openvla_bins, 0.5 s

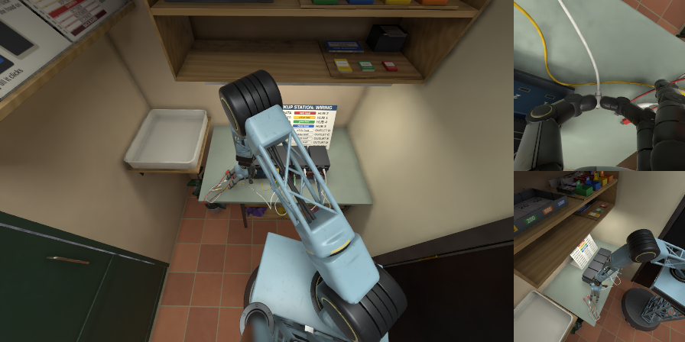R -77 44 1115, -8 45 89, -94 27 -22, 4, tips 0 -16 159, 30 102 174, 0 11 161, -30 97 176. Base. Camera 1000, 0 -55 -83

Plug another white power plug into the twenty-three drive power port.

128 128 127 128 128 128 0 128 129 128 128 138 122 128 128 128 128 140 121 128 128 128
